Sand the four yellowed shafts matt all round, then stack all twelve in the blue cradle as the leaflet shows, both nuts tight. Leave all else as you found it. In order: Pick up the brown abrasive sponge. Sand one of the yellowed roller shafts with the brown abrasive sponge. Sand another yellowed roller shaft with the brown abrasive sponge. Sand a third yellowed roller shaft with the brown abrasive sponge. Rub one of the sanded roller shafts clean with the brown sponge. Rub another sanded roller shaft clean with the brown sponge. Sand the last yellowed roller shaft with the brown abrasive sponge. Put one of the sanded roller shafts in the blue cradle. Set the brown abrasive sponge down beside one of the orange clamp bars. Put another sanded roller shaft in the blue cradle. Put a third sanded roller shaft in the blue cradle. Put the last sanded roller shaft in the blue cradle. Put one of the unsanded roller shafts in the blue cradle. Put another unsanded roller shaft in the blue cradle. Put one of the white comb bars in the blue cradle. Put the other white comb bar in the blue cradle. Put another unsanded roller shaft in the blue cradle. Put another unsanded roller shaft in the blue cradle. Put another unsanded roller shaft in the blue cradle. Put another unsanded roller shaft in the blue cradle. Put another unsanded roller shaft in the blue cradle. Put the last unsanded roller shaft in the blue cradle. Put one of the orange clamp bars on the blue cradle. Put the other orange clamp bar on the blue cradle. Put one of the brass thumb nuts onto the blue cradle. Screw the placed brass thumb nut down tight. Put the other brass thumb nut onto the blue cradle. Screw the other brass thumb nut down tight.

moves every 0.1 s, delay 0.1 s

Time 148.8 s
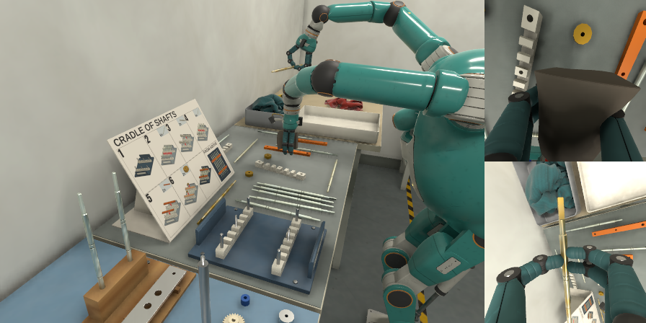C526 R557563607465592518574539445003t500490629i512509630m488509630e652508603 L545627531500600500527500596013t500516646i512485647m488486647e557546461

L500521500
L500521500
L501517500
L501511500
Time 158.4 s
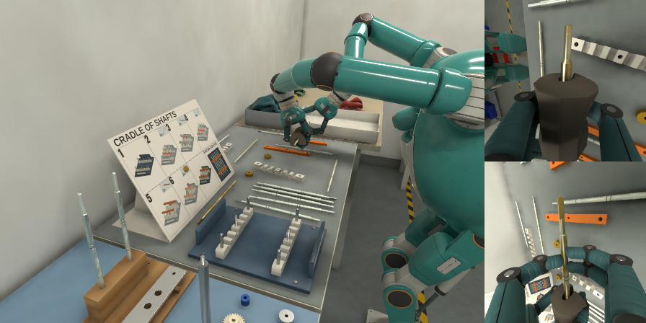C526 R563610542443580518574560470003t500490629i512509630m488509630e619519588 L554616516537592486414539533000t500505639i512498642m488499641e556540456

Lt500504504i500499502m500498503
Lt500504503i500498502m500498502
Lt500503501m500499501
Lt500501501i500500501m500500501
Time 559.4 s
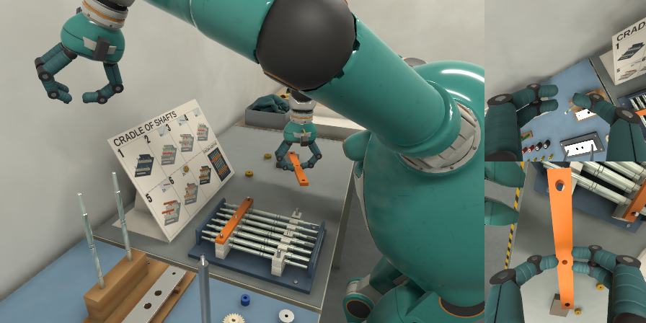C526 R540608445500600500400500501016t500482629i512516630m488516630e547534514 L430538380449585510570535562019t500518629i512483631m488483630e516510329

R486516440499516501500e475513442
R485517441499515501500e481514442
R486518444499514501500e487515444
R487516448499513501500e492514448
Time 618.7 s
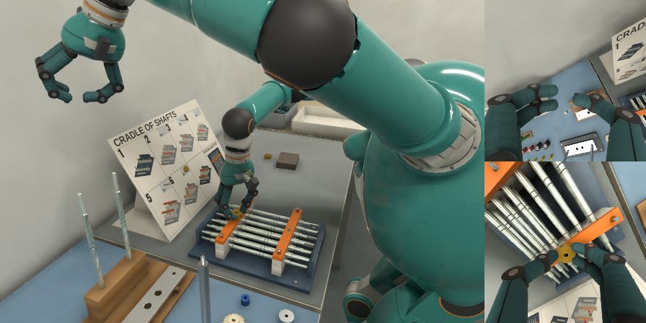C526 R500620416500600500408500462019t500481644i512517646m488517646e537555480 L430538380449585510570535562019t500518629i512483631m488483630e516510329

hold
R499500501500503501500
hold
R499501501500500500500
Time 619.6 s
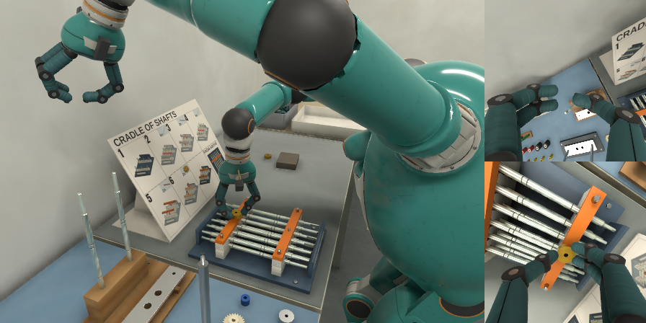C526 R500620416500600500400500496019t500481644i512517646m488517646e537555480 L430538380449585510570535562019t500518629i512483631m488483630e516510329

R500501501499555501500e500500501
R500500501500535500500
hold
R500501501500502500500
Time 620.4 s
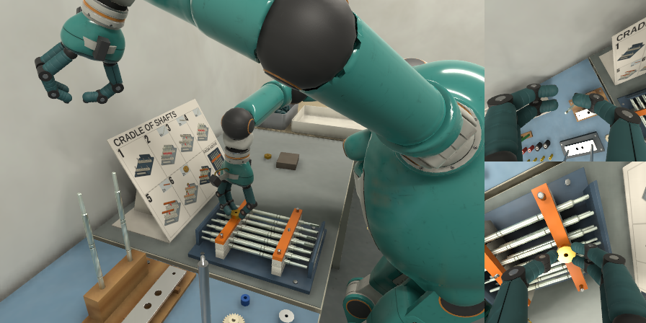C526 R499620416500600500425500566019t500481644i512517646m488517646e538556480 L430539380449585510570535562019t500518629i512483631m488483630e516510329

R501501501500556500500
R501500501500555501500e500500501
R501500501500535501500
R501500501500513500500
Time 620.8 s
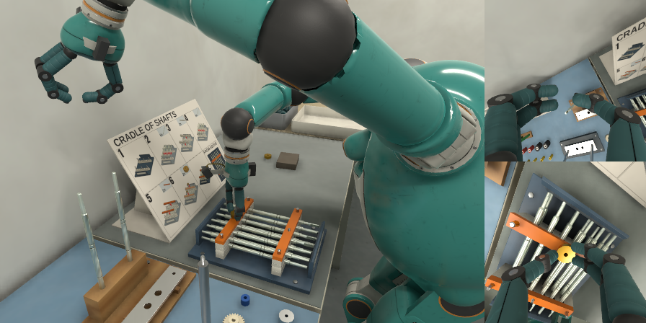C526 R499620416500600500495500600019t500481645i512517646m488517646e538556480 L430539380449585510570535562019t500518629i512483631m488483630e516510329

hold
Rt500526488i500480491m500479491
Rt500520492i500485494m500484494
Rt500507498i500495498m500494498
R501499501500498500500t500499500i500501500m500501500
R501497500500485500500t500498500i500502500m500502500
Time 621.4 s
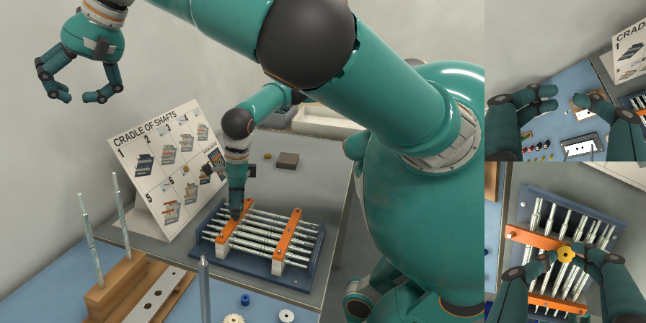C526 R499620416500600500499500600021t500479645i512517646m488517646e538556481 L430538380449585510570535562019t500518629i512483631m488483630e516510329

R502496500500469500500t500498499i500503500m500503500
R501497500501455499500t500497500i500504500m500504500
R500499500501446499500t500495500i500507500m500507500e499496499
R500500499500442499500t500497500i500506500
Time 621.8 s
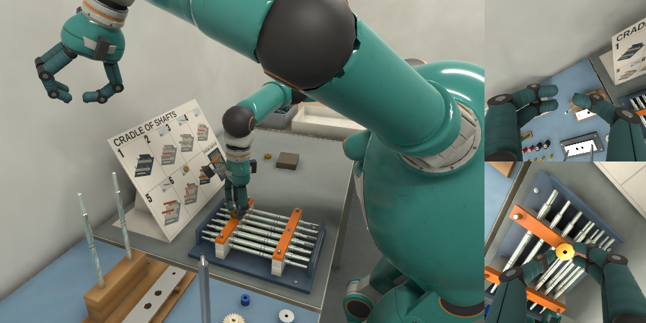C526 R500619416500600500459500591026t500477645i512520646m488520646e538556481 L430538380449585510570535562019t500518629i512483631m488483630e516510329

R500500499500440500500t500498500
R500499500501440500500e500497500
R500500500501440499500
R500500500501441499500
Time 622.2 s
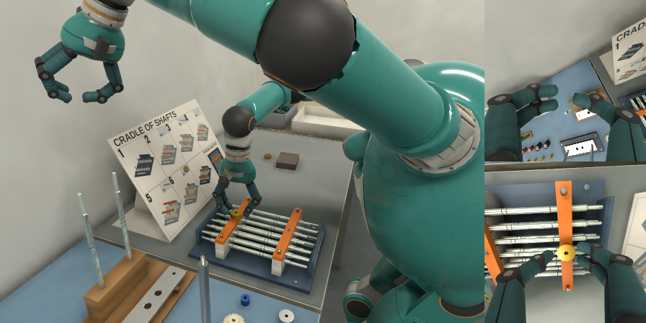C526 R500619416500600500403500526035t500474645i512526646m488525646e537555481 L430538380449585510570535562019t500518629i512483631m488483630e516510329

R500500500501441499500e501498500
R500500500500440500500
R500500500500440500500
R500501500501440499500
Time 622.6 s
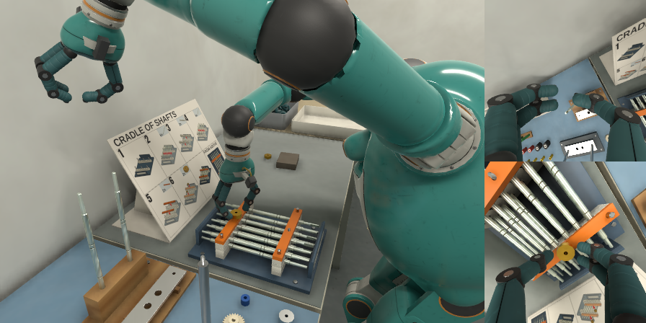C526 R500619416500600500426500432035t500474645i512526646m488526646e537555481 L430538380449585510570535562019t500518629i512483631m488483630e516510329

R500500500501440499500e500496499
R500500500501441500500
R500500500501445500500
R500502500500465500500
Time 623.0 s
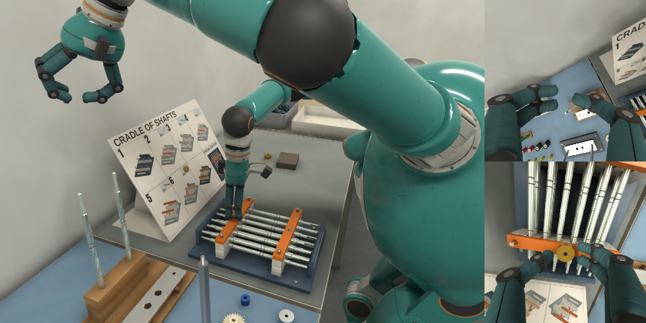C526 R500619416500600500506500400035t500474645i512526646m488526646e537554481 L430538380449585510570535562019t500518629i512483631m488483630e516510329

R500503500500487500500t500503500i500496500m500497500
R500503500t500510500i500489500m500490500
R500502500t500507499i500495499m500494499
Rt500499500i500498500m500498500
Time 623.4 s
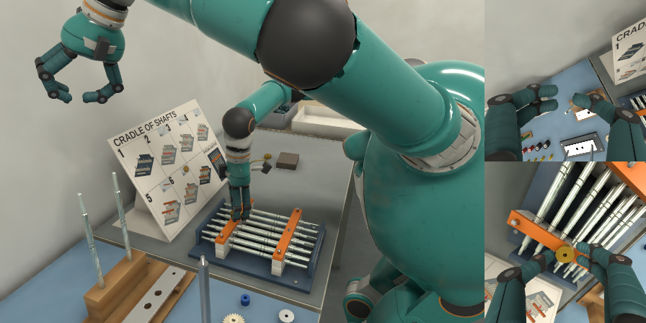C526 R500620416500600500526500404026t500478645i512521646m488521646e537555481 L430539380449585510570535562019t500518629i512483631m488483630e516510329

R500501499500503500500t500502500i500499500m500499500
R500501499500520500500t500515495i500489497m500489497
R500500500499537500500t500528488i500479492m500479492e500499500
R501500499499545500500t500528486i500479491m500479491
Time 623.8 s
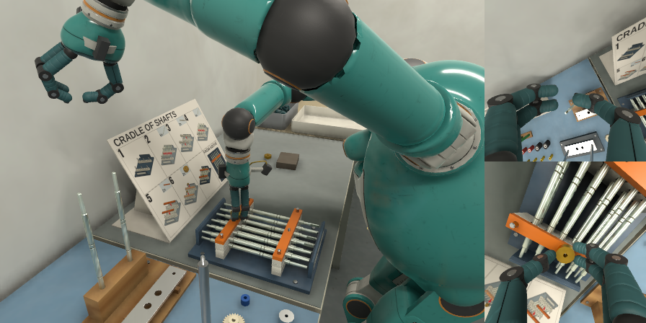C526 R499620416500600500506500400021t500480645i512517646m488518646e538555481 L430539380449585510570535562019t500518629i512483631m488483630e516510329

R500500499499543500500t500528486m500479491
R500500499500527500500t500529485i500479491m500477490
R500499499500511500500
Ri500480491
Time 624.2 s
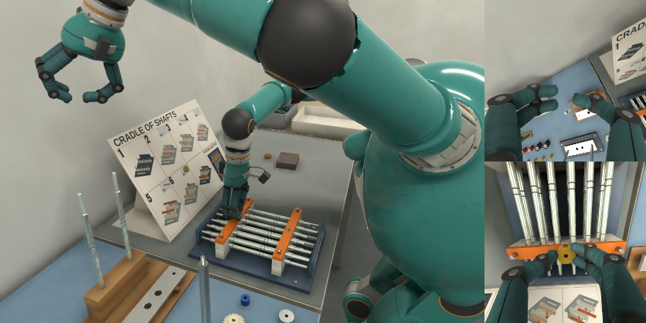C526 R500620416500600500459500409019t500481644i512516645m488518646e538555480 L430538380449585510570535562019t500518629i512483631m488483630e516510329

hold
R500499500500504500500
R500500500500524501500
R500500500500546501500e499498500
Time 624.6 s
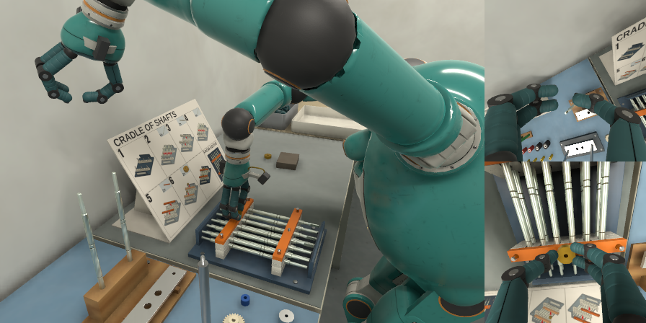C526 R500620416500600500452500412019t500481644i512516645m488518646e538556481 L430538380449585510570535562019t500518629i512483631m488483630e516510329

R500499500499557500500
R498499501499556501500i500483493m500475489
R497499503500536501500t500526486i500487494m500472488
R496502506501514500500t500520490i500494497
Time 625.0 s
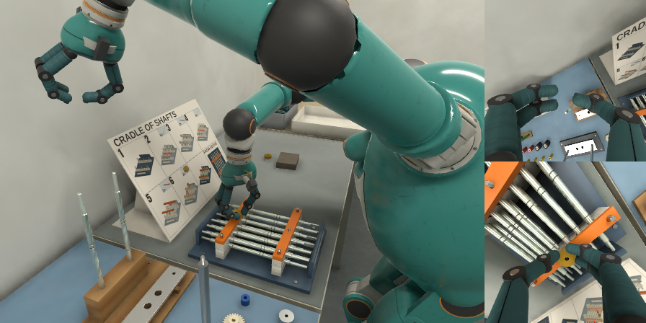C526 R500619415500600499405500469005t500489641i512501639m488521647e537556480 L430538379449585510570535562019t500518629i512483631m488483630e516510329

Rt500518492i500498500m500476491
R498504505t500516493i500500501m500480494
Rt500514494i500502502m500482495
Rt500507497i500508504m500487497
R498504505t500495501i500518506m500499500
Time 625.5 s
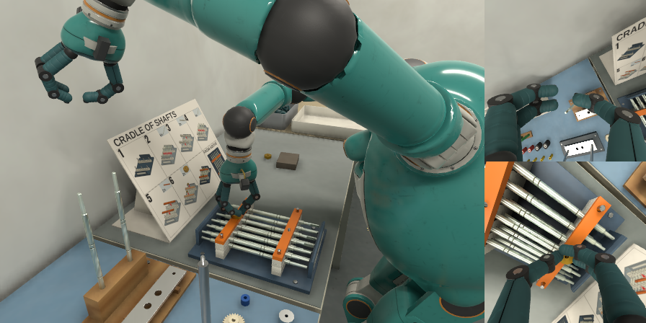C526 R500619415500600499403500474003t500489642i512500640m488519645e537555480 L430538379449585510570535562019t500518629i512483631m488483630e516510329

Rt500486503i500524506m500506501
R498504505501497500500t500484503i500524505m500508501
R499503504501484500500t500483503i500525505m500509501
R499501503501469500500t500491501i500526505m500505500e500496501
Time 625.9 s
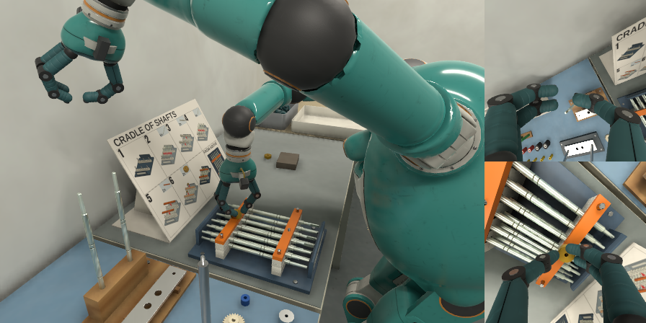C526 R500619416500600500405500470024t500476645i512511642m488523646e537555481 L430538380449585510570535562019t500518629i512483631m488483630e516510329

R499501501501456499500t500498500i500525505m500501500
R499501500501451499500t500502500i500515503
R500502500501468500500i500498500
R500503501500488500500t500504500i500495500m500497500
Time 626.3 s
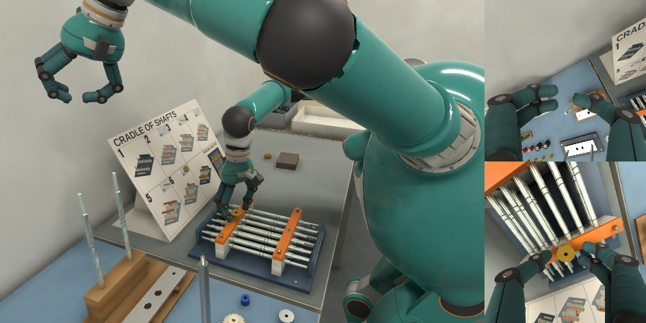C526 R500619416500600500435500424042t500471645i512535647m488526646e537555481 L430539380449585510570535562019t500518629i512483631m488483630e516510329

R500503500t500505500i500495499m500496500
R500502500t500505500i500494500m500496500
Rt500505500m500496500
R500501500500502500500t500505500i500495500m500496500
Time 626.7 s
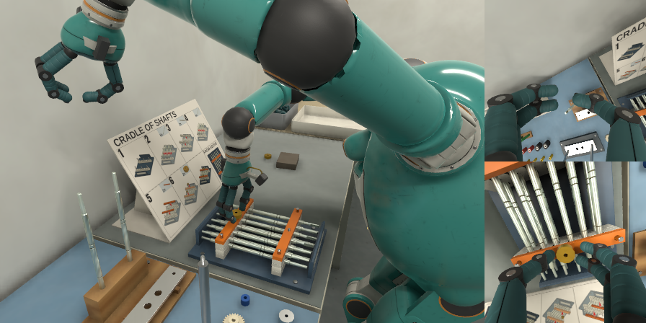C526 R500620416500600500443500418032t500477645i512529647m488522646e538555481 L430538380449585510570535562019t500518629i512483631m488483630e516510329

R500501500500509500500t500501500i500495500m500496500
R500501500500516500500i500495500m500496500
R500500500500519500500t500499500i500495500m500501500
R500500500500519500500i500495500e500497499
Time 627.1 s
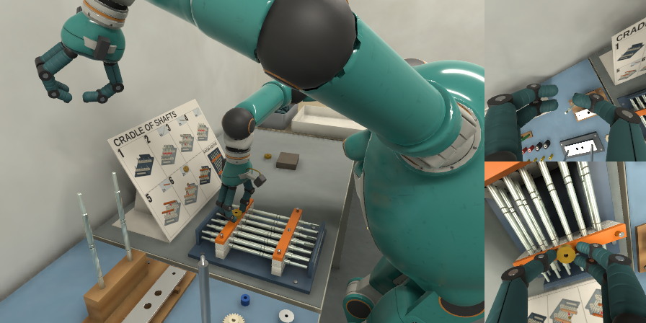C526 R500620416500600500431500428027t500478646i512523647m488520647e538556481 L430538380449585510570535562019t500518629i512483631m488483630e516510329

R500500500500519500500i500495500
R500500500500520500500i500495500
R500501500500520500500i500495500
R500500500500518501500t500507498i500495499m500495499
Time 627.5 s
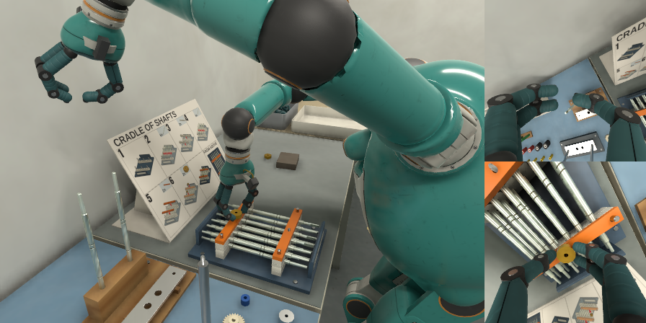C526 R500620416500600500413500451025t500478646i512518647m488521647e538555480 L430539380449585510570535562019t500518629i512483631m488483630e516510329

R500500501500511500500t500519493i500487495m500486496
R500500501500504500500t500521492i500486494m500485495
Rt500521491i500484493m500484494
Rt500523489i500482492m500481493
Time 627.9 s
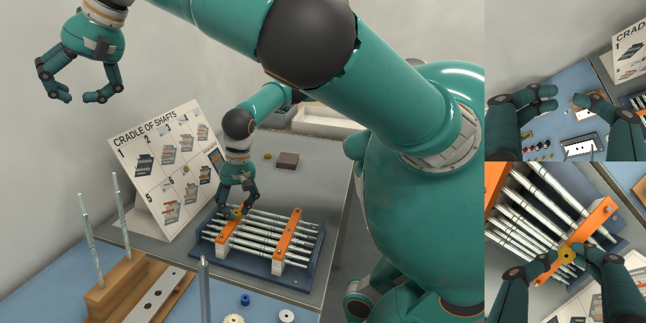C526 R500620416500600500407500464020t500481645i512516646m488520646e538556480 L430538380449585510570535562019t500518629i512483631m488483630e516510329

Rt500519492i500485494m500485495
Rt500507498i500495499m500495499
Rt500499500i500501500m500501500
Rt500498500i500502500m500502500
Rt500497500i500503500m500503500
Rt500496500i500504500m500504500
Rt500493500i500509500m500506500
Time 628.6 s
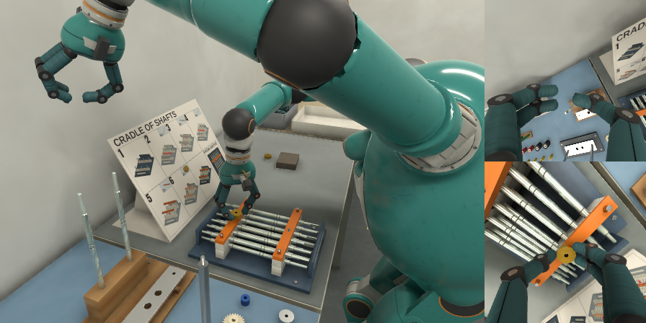C526 R500620416500600500407500464026t500478645i512519647m488522647e538556480 L430538380449585510570535562019t500518629i512483631m488483630e516510329

Rt500495500i500509500m500504500
Ri500505500m500502500
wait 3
R499500500t500503499i500498499m500498499
Rt500511497i500492498m500492498
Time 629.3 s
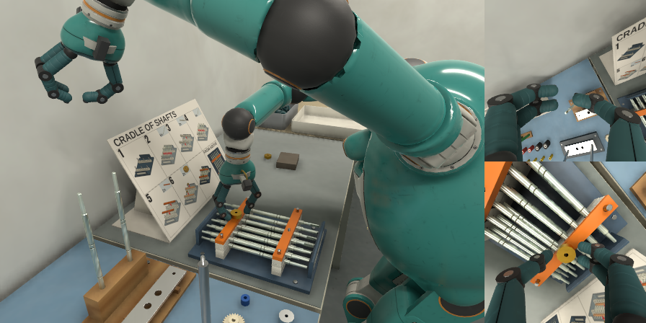C526 R500620416500600500407500464037t500472646i512527647m488526647e538556480 L430538380449585510570535562019t500518629i512483631m488483630e516510329

R499500500t500505500i500495500m500495500
Rt500503501i500496501
Rt500497501i500497501m500497501
Ri500496500m500496500
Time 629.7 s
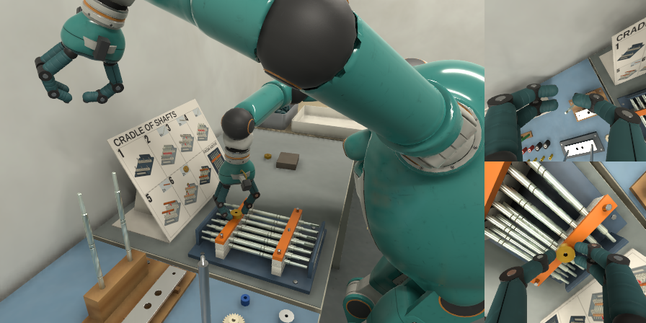C526 R499620416500600500407500464027t500476645i512520647m488519646e538556480 L430539380449585510570535562019t500518629i512483631m488483630e516510329

Ri500495500m500496500
Ri500495500m500496500
Ri500495500m500499500
Rt500508498i500494498m500495498
Rt500520493i500486494m500486495
Rt500530486i500477489m500478490
Rt500524489i500481491m500481492
Rt500522490i500482492
Rt500524489i500480491m500480492
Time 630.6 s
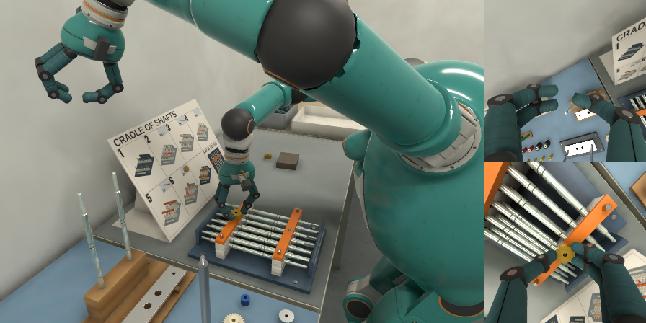C526 R499620416500600500407500464019t500480644i512516646m488516646e538556480 L430538380449585510570535562019t500518629i512483631m488483630e516510329

Rt500527486i500477489m500478490
Rt500529485i500476488m500477489
hold
Rt500528486i500476489
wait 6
R501499499500505500500
R500499499500510500500
R500499499500512500500
R500499500500511500500
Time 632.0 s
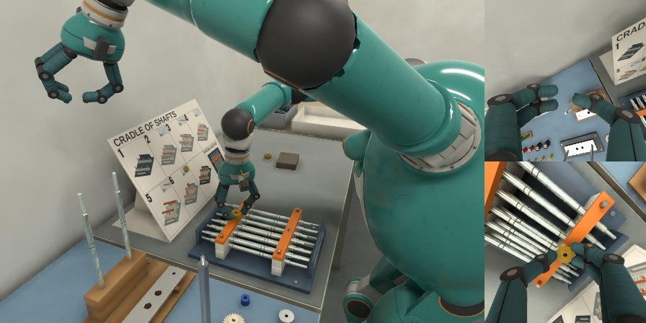C526 R499620416500600500404500472019t500479644i512516646m488516646e538556480 L430538380449585510570535562019t500518629i512483631m488483630e516510329

R500499500500507500500
hold
hold
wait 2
R500499501500505500500
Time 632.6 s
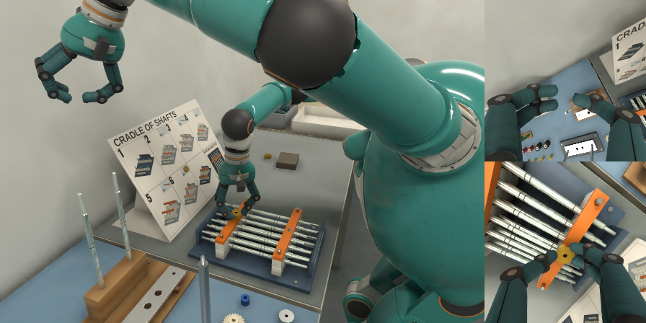C526 R499620416500600500402500480019t500480644i512515646m488517646e538556480 L430538380449585510570535562019t500518629i512483631m488483630e516510329

R500499501500510500500
R500499501500512500500i500479490m500476489
R500499502500512500500e499497502
R500499502500508500500
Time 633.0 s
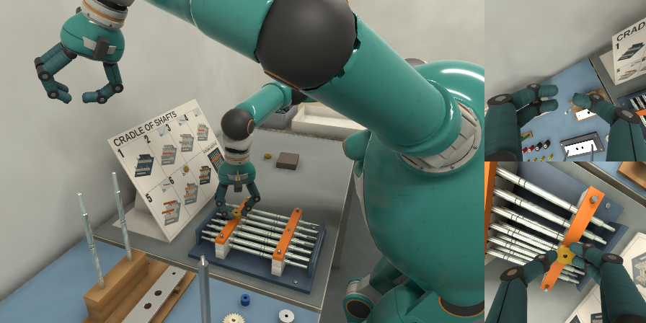C526 R499620415500600500400500493019t500480644i512514646m488517646e537556480 L430539380449585510570535562019t500518629i512483631m488483630e516510329

Rm500474488
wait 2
Rt500521490i500485493m500480491
Rt500508497i500495498m500493498
Rt500499500i500501500m500501500
Rt500498500i500502500m500502500
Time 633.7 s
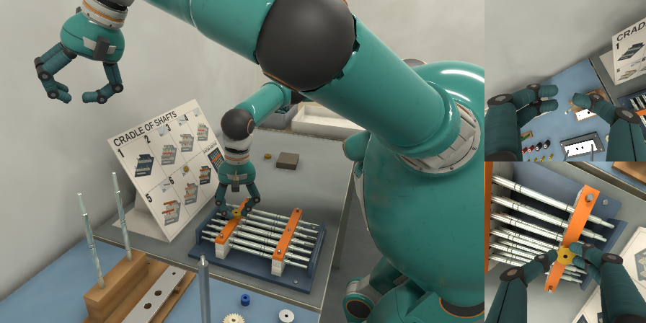C526 R499620415500600500400500497020t500479644i512514646m488519646e537556480 L430538379449585510570535562019t500518629i512483631m488483630e516510329

Rt500497500i500502500m500503500
Rt500496500i500503500m500504500
Rt500494501i500509500m500506500
Ri500511500
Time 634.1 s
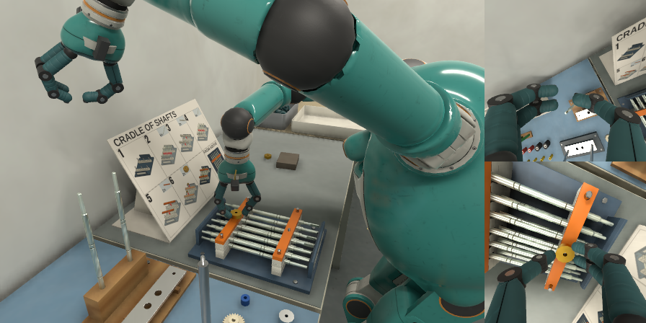C526 R499620416500600500400500498026t500476644i512518646m488521646e537555480 L430539380449585510570535562019t500518629i512483631m488483630e516510329

Rt500498501i500508500
Ri500503500
Rm500501500
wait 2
R500495500t500497500i500502500m500503500
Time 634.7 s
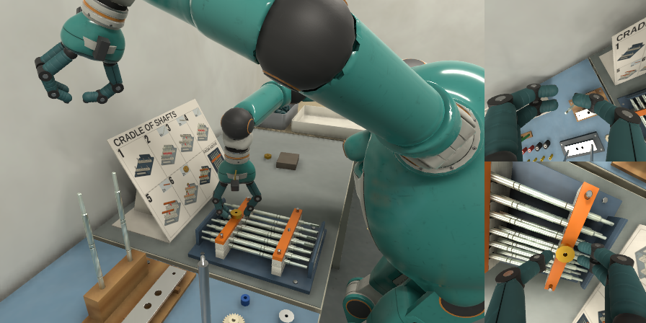C526 R499620416500600500400500498037t500472645i512527646m488526646e537556480 L430539380449585510570535562019t500518629i512483631m488483630e516510329

R500488500
R501481503500499500500
R502478509500497500500t500499500
R506484526500493500500
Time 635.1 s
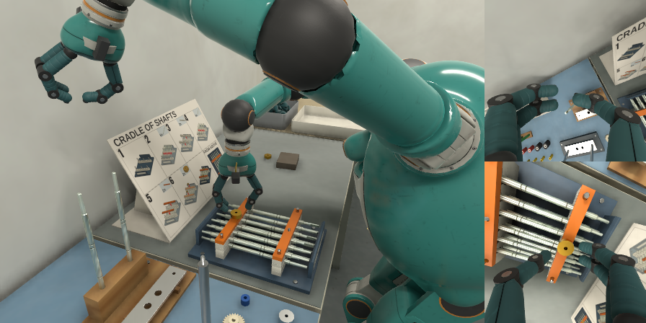C526 R500613418500600500400500496042t500470645i512529647m488529646e537552483 L430538380449585510570535562019t500518629i512483631m488483630e516510329

R511495543500489500500
R513503555500485499500e512500556
R514505559500483499500e516500557
R515506561500483499500e521501557
